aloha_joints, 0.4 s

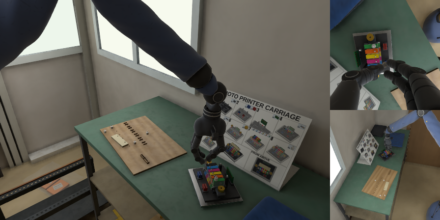R joints 19 135 -105 90 -11 45 9, -95 -1032 140, 2 4 -100, 45 89 5, 1, tips 0 -14 176, 15 13 179, -15 8 176. Torso joints 626. Base. Camera -692 -567 736, 79 -39 -47, -45 -89 -1
[0.339, 2.363, -1.835, 1.564, -0.185, 0.780, 0.156, 0.01, 0.000, -0.014, 0.176, 0.015, 0.013, 0.179, -0.015, 0.008, 0.176, 0.626, 0.000, 0.000, 0.000]

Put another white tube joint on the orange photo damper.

[0.387, 2.315, -1.918, 1.495, -0.163, 0.783, 0.120, 0.00, 0.000, -0.011, 0.175, 0.015, 0.008, 0.177, -0.015, 0.007, 0.176, 0.626, 0.000, 0.000, 0.000]
